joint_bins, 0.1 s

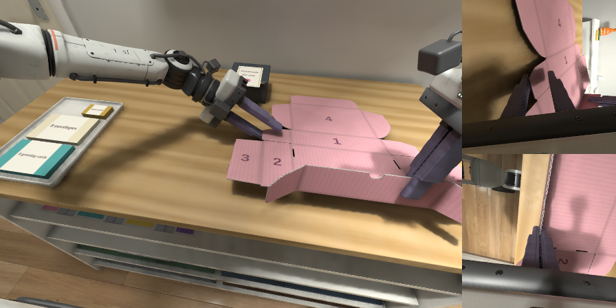R joints 127 50 -114 110 -60 93 -36, 376 -236 98, -15 0 -99, 99 1 -15, 1. L joints 102 28 -123 77 -6 43 0, 547 -15 33, 0 -84 -54, 1 -54 84, 36. Torso joints 214. Base. Head 10 48. Camera 148 13 381, 66 12 -74, 17 -98 0

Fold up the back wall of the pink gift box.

127 131 127 133 124 124 130 0 124 122 132 125 130 124 129 71 128 128 128 128 128 128
